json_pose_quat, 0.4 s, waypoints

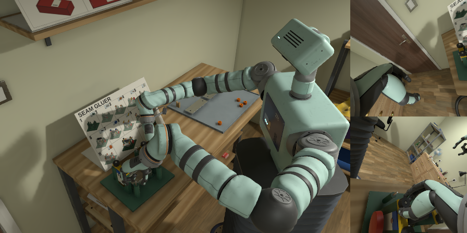R 525 -99 158, 0 0 -100, -6 100 0, 25, tips 13 21 105, 20 58 105, 6 58 105. L 558 232 347, 0 0 -100, -100 0 0, 21, tips 13 -16 104, 13 -62 105, 5 -37 62. Base. Camera 463 763 992, -3 -79 -61, -100 4 0
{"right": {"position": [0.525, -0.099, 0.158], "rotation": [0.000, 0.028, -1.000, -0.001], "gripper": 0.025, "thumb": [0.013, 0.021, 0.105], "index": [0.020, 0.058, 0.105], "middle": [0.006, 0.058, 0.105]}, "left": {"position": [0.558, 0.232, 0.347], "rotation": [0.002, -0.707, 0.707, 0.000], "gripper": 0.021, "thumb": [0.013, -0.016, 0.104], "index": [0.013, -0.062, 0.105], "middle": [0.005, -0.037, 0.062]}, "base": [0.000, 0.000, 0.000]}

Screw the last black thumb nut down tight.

{"right": {"position": [0.524, -0.098, 0.158], "rotation": [0.002, 0.061, -0.998, 0.001], "gripper": 0.004, "thumb": [0.014, 0.042, 0.098], "index": [0.019, 0.049, 0.102], "middle": [0.005, 0.050, 0.102]}, "left": {"position": [0.558, 0.233, 0.347], "rotation": [0.001, -0.707, 0.707, -0.001]}}
